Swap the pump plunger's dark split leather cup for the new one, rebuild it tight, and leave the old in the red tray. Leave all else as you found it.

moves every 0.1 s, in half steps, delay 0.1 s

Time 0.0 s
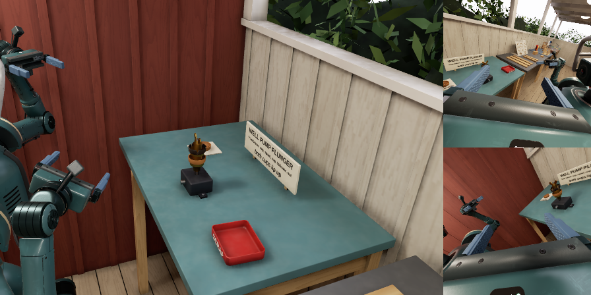C527 R425619451507507599592538491110e421685371 L372593546585506447447501415110e337661596

hold
B505500496
B518498486
B534496474
B546495465
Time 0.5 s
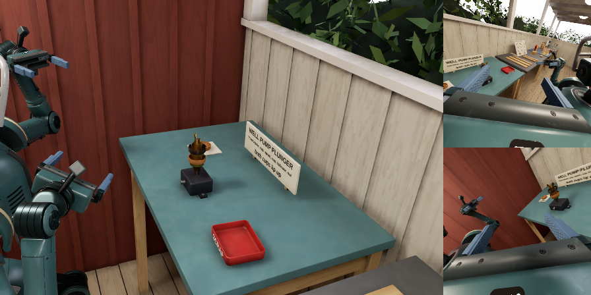C527 R429618450510507599592537488110e423685370 L378593547583506445445501417110e343661597

B549495462
B543496466
B530497476
B513499490
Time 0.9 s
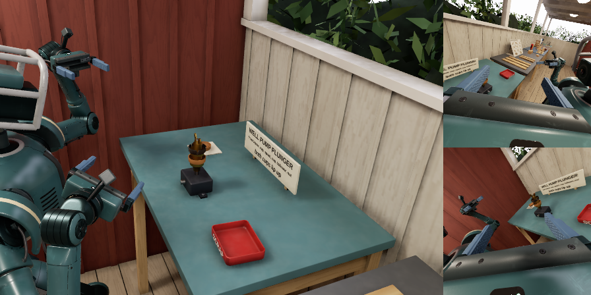C527 R447619445520507598590538478110e432685366 L408593547577507436436501423110e377661600

hold
hold
hold
hold
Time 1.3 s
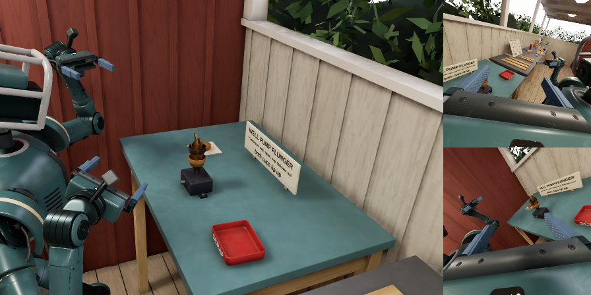C527 R448619445521507598590538478110e434685366 L409593547576506436435501424110e382661601

hold
hold
Le512498498
Le527496495
Le535494493
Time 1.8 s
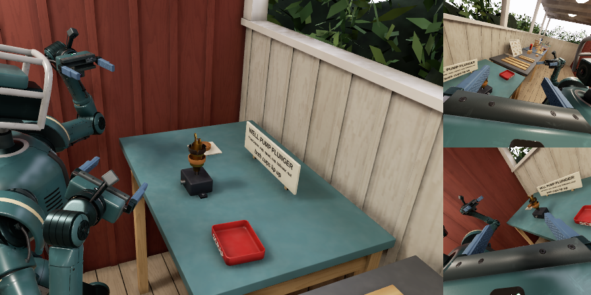C527 R448619445521507597590538478110e433685366 L409593547576506436436501424110e383661600

L502498499501500502460e525486496
L508492498506500506460e498476505
L515488499511500512460e474464514
L523492496518500520460
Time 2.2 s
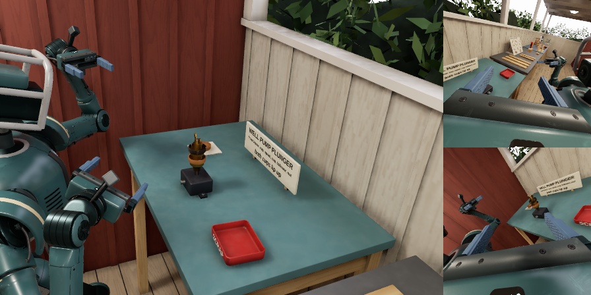C527 R448619445521507597590538478110e433685366 L410592546576511436435501424090e387657600

L536500494521500525460
L546506493522500529460e466436512
Re500500500 L556510494522498529464e504436500
L566516491522498529500
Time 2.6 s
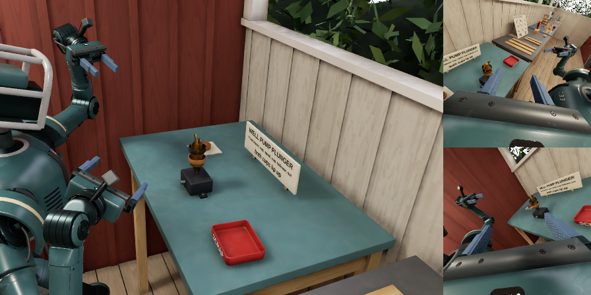C527 R448618445521507597590538478110e433685366 L419592545571536440435501424054e378645603

L576522488524500528500
L582524487524500528500e561450478
L584528486524498528500e541450480
L585532488524498528500e536450478
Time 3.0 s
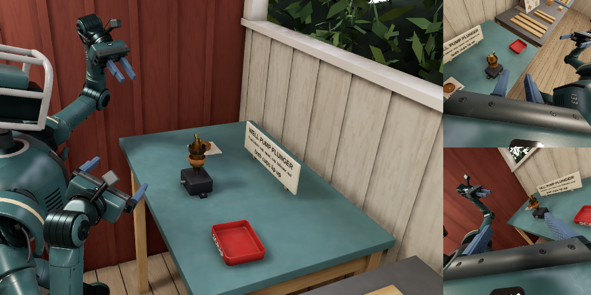C527 R448619445521507597590538478110e434685366 L436597543561561449436500423032e390633600

L587536489522498529500e536446474
L589538488522498529500e536444469
L587538489524500528500e539442463
L586540490524500528500e541444457
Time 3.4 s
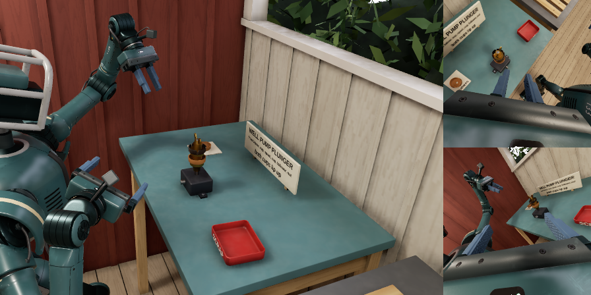C527 R448619445521507597590538478110e433685366 L455605540545581462436500423032e398621594

L581542490522498529500e541442450
L577542490522498529500e540444444
L570540491524500528500e542446436
L562540493524500528500e544454430
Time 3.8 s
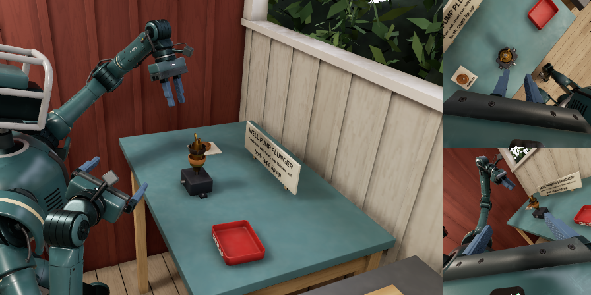C527 R448619445521507597590538478110e433685366 L473614539526594478437499423032e407609583

L552540495522498527500e547464427
L542538498522498527500e544474426
L531532499519500522500e538482436
L521528497512500514500e521490459
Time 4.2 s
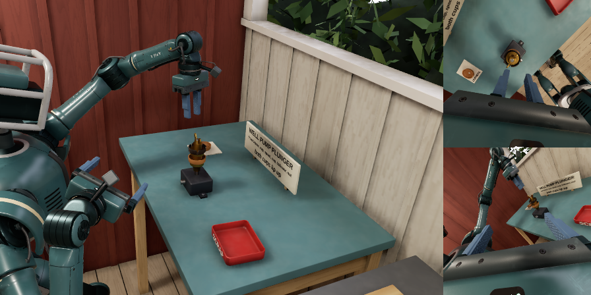C527 R448619445521507597590538478110e433685366 L483622538505600495437499422032e417600567

L511524499507500508500e507492480
L504514500e500494491
Le496494497
L502502499
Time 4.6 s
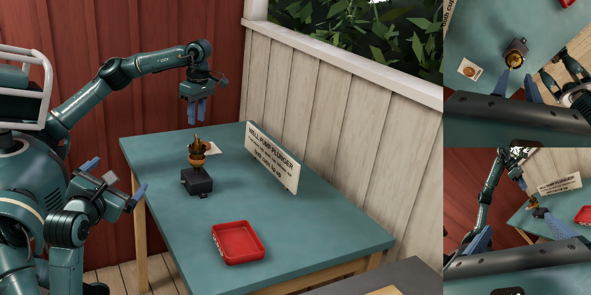C527 R448619445521507597590538478110e433685366 L485626538500600500437500422032e420598561

hold
hold
hold
hold
L501512502
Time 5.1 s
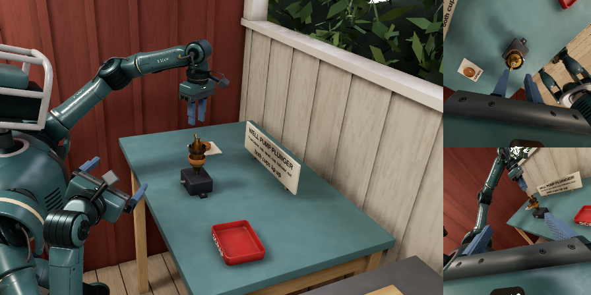C527 R448619445521507597590538478110e433685366 L485626538500600500437500422032e419598561

L503526505500502500500
L507540508499504498500
L507548508499504498500
L503548505
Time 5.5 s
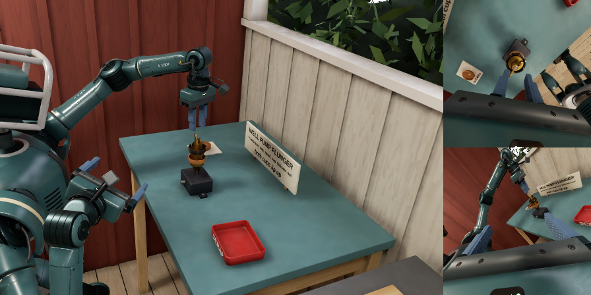C527 R448619445521507597590538478110e433685366 L486633539501600499436500423032e419600564

L502544504
L501536502
L500530500500496500500
L500516500500474500500
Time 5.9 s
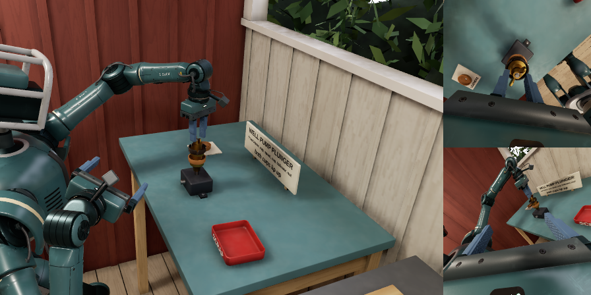C527 R448619445521507597590538478110e433685366 L487642540500600499436500423032e419604568

L500504500500448500500
L500500500500436500500
L500500500502434499500
L500500500500434500500e493484492
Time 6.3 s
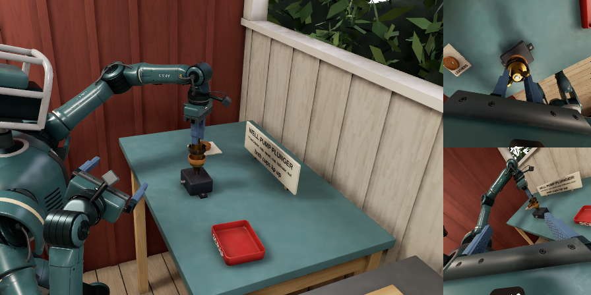C527 R448619445521507597590538478110e433685366 L487643540501600499469500405032e419604568

L500500500500436500500
L502500499500436500500
L502500499500434500500
L500500500500434500500
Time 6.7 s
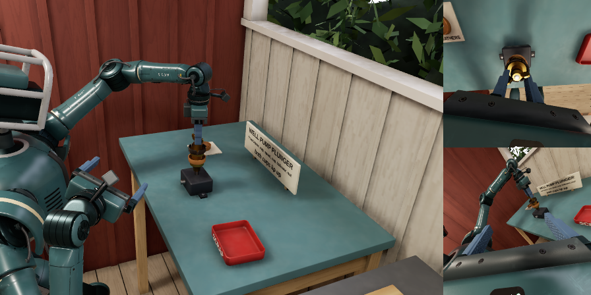C527 R448619445521507598590538478110e433685366 L487643540501600499518499402032e418601567

L500500500500440500500
L500500500500462500500
hold
hold
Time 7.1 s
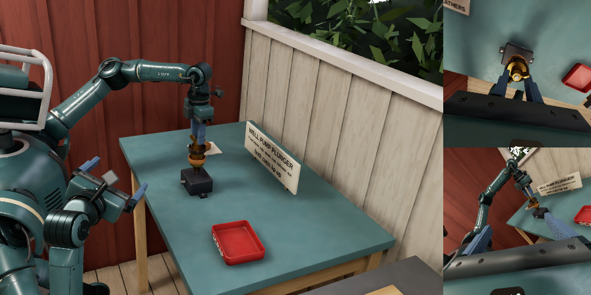C527 R448619445521507597590538478110e433685366 L487643540501600499552499414032e417600566

L514496508500500500504
L524494519500500500509
L521496530
L509498534500500500504
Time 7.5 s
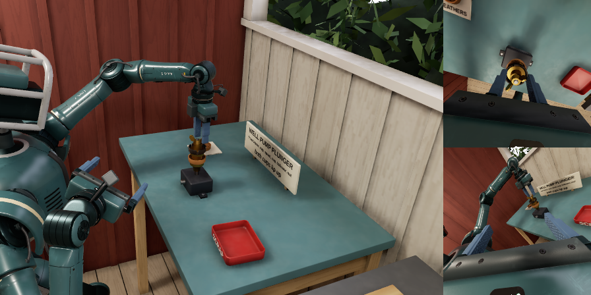C527 R448619445521507597590538478110e433685366 L490642542501600499552499414041e419601565

L492498543
L476500547502500499505
L466500537
L462500518500500500503
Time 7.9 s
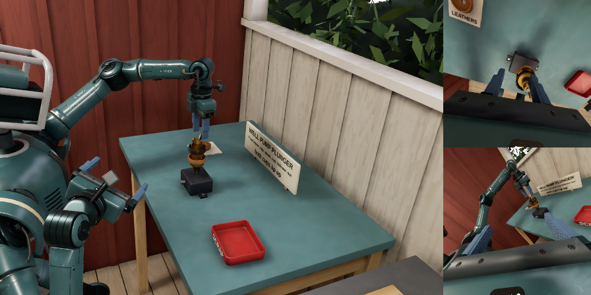C527 R448619445521507597590538478110e433685366 L487642551501600500552499414051e416602569

L451498495
L441498475501500502505
L453498469e472484511
L478498469500502500504
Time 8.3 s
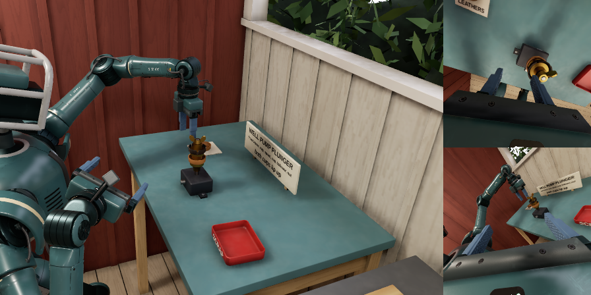C527 R448619445521507598590538478110e433685366 L476642549501600500552499415059e408600576

L505500463
L520500462
L527500470
L534500486
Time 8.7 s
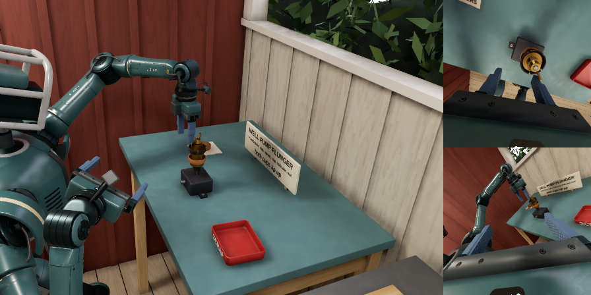C527 R448619445521507597590538478110e433685366 L478642542501600500552500414063e409598573

L547500511
L557500530500500500503
L542500536500500500503
L519502535
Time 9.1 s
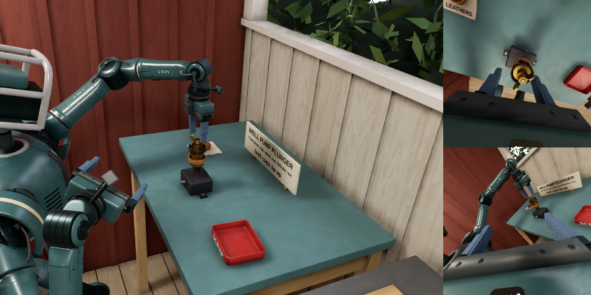C527 R448619445521507597590538478110e433685366 L488642545500600500551500414063e417600567

L494500540
L478500544
L470500532
L466498516
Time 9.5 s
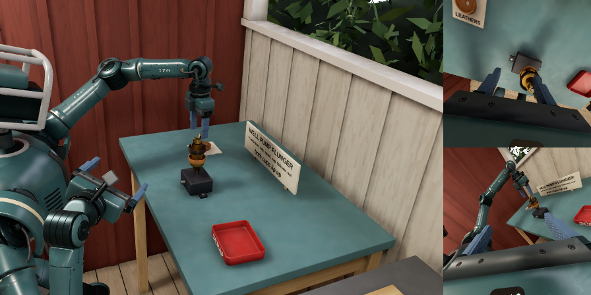C527 R448619445521507597590538478110e433685366 L486642553501600500551499414066e415602570

L451498490
L443498470e458484523
L458498464500500500500
L483500464
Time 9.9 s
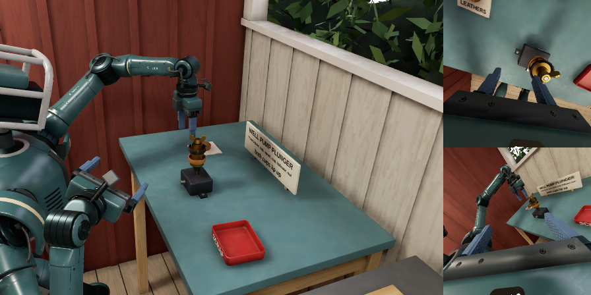C527 R448619445521507598590538478110e433685366 L476642550501600500551499414066e407600576

L506502460
L522500456
L529500466
L535500485
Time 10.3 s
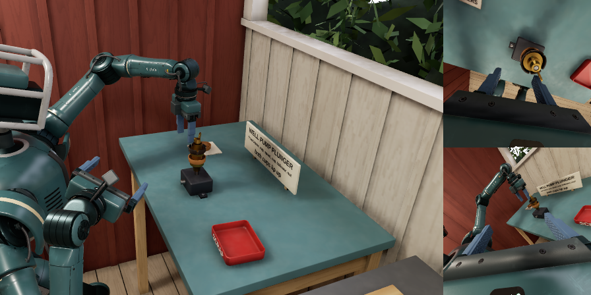C527 R448619445521507597590538478110e433685366 L478642542501600500552499414065e409598573

L547500511
L557500530
L542500536
L517500536
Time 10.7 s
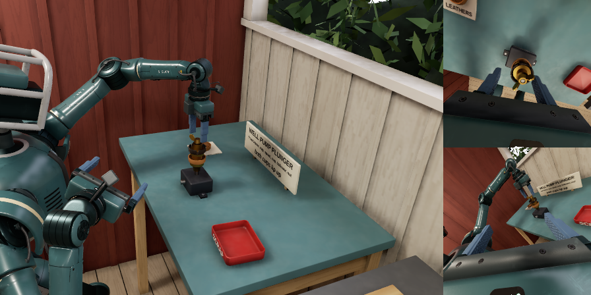C527 R448619445521507597590538478110e433685366 L488642545501600500551499414066e416600567

L492498541
L478500544
L472500531
L466498514
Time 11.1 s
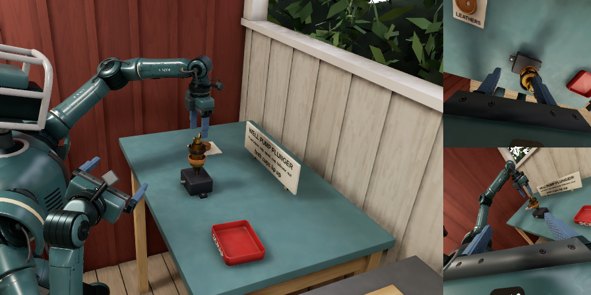C527 R448619445521507597590538478110e433685366 L486642553501600500551499414066e415601570

L453498489e461486524
L443498470
L456500465
L481500465
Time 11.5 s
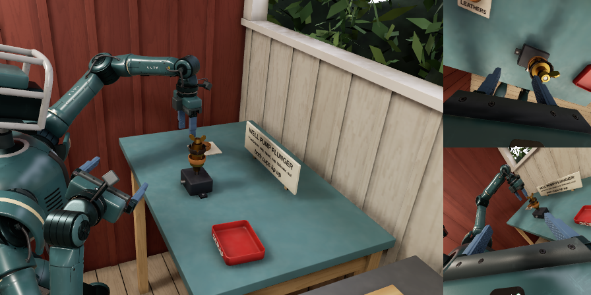C527 R448619445521507598590538478110e433685366 L476641550501600500552499414066e407599576

L506500460
L522500456
L529500466
L535500485
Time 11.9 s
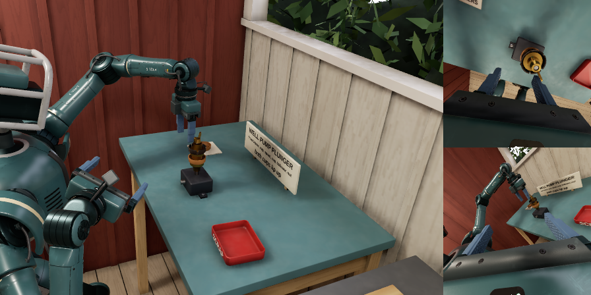C527 R448619445521507597590538478110e433685366 L478641542501600500552500414065e409598573

L547500511
L557500530
L544500535
L517500536
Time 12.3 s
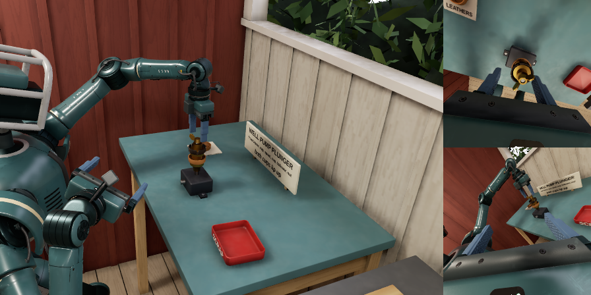C527 R448619445521507597590538478110e433685366 L488641545501600500551499414066e416600567

L492498541
L478498544
L471498530
L466500514
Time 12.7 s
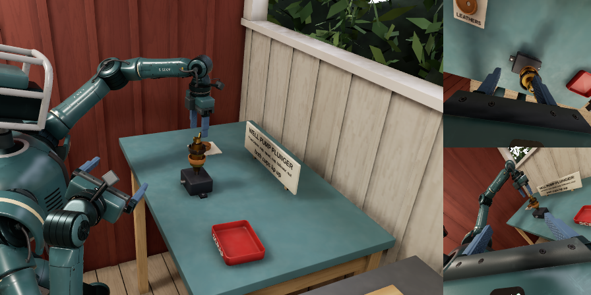C527 R448619445521507597590538478110e433685366 L486641553501600500552499414066e415601570

L453500489
L444498472e458484523
L456498465
L480500463
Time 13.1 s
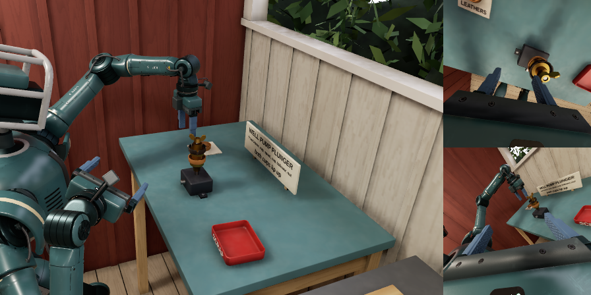C527 R448619445521507598590538478110e433685366 L476641550501600500552499414066e407599576

L506502460
L522500456
L530500468
L532500483500498500500
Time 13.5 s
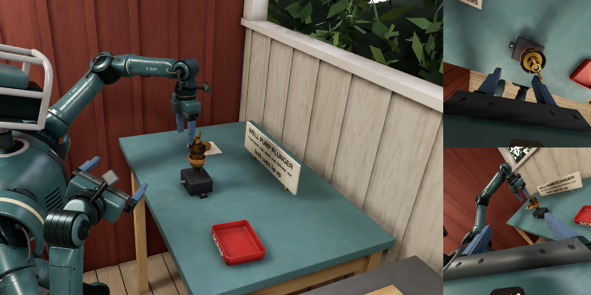C527 R448619445521507597590538478110e433685366 L478641542501600500552499414065e409598573

L530502493500486500500
L528504494500476500500
L527506495500472500500
L522506495500472500500
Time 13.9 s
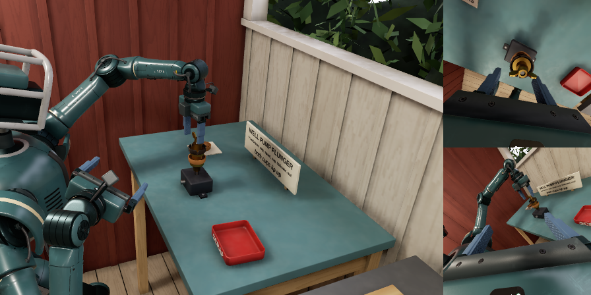C527 R448619445521507597590538478110e433685366 L484641540500600500562500421066e415598568

L512504498500482500500
L504502500499492498500
L503500501
L501500502500500500500
